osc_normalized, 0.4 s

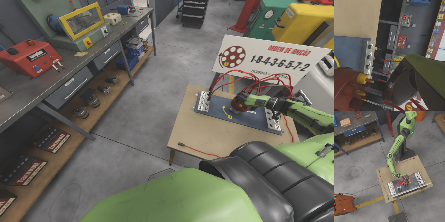R 415 -610 173, 87 -19 -45, 23 97 4, 2, tips 15 34 124, 16 59 125, 6 43 75, -10 41 66. Base. Head -18 56. Camera 118 -23 699, 53 -17 -83, -31 -95 0

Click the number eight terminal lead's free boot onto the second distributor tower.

[0.000, 0.000, 0.000, 0.000, 0.000, 0.000, 1.00, 0.033, 0.236, -0.147, 0.051, -0.225, -0.167, 0.002, 0.000, -0.035, -0.003, 0.002, -0.029, 0.000, 0.000, 0.000, 0.000, 0.000]
